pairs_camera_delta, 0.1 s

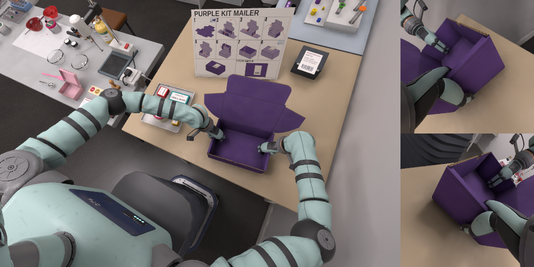R 290 87 784, 28 37 89, -90 -21 37, 5, tips 13 37 103, 17 56 104, 4 55 106. L 66 24 833, -4 29 96, -96 -28 4, 6, tips 13 -33 102, 18 -51 104, 4 -53 104. Base. Camera 1623, -13 -32 -94

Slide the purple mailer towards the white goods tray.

R: position x=-2 y=+1 z=-2 rotation rx=+0.0 ry=+0.2 rz=+0.1 grip=-5 thumb thumb_x=+3 thumb_y=+14 thumb_z=-7 index index_x=+0 index_y=-3 index_z=-1 middle middle_x=+0 middle_y=-9 middle_z=-3 | L: position x=-3 y=+2 z=-1 rotation rx=+0.4 ry=-0.2 rz=+0.0 grip=-5 thumb thumb_x=+2 thumb_y=-11 thumb_z=-4 index index_x=-1 index_y=+9 index_z=-3 middle middle_x=+0 middle_y=+2 middle_z=+0 | base forward=+15 left=-3 turn_left=+2.5
